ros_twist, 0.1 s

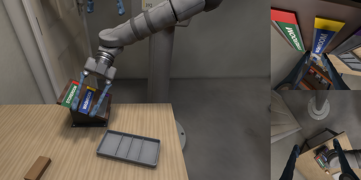R 392 -138 1155, 0 0 -100, 0 100 0, 124. L 719 -64 936, 80 -4 -60, -31 83 -47, 40. Camera 1047 245 1316, -75 -30 -59, -36 93 -2

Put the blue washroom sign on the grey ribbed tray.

right_twist: {linear: {x: 0.000, y: 0.000, z: 0.000}, angular: {x: 0.00, y: 0.00, z: 0.00}}
right_gripper: {position: 0.124}
left_twist: {linear: {x: 0.000, y: 0.000, z: 0.000}, angular: {x: 0.00, y: 0.00, z: 0.00}}
left_gripper: {position: 0.000}
